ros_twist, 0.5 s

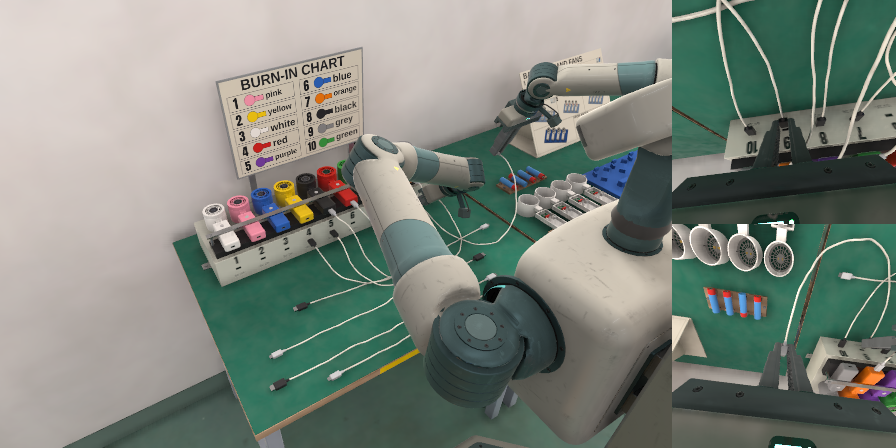R 664 -431 970, 39 0 -92, -1 100 0, 12. L 700 -181 855, 68 1 -73, -1 100 0, 16. Base. Camera -161 535 1657, 70 -35 -62, -49 -87 -5

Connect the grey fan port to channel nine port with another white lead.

right_twist: {linear: {x: 0.000, y: 0.000, z: 0.000}, angular: {x: 0.00, y: 0.00, z: 0.00}}
right_gripper: {position: 0.000}
left_twist: {linear: {x: 0.020, y: 0.002, z: 0.002}, angular: {x: 0.00, y: 0.00, z: 0.00}}
left_gripper: {position: 0.000}
cmd_vel: {linear: {x: 0.000, y: 0.000}, angular: {z: 0.000}}
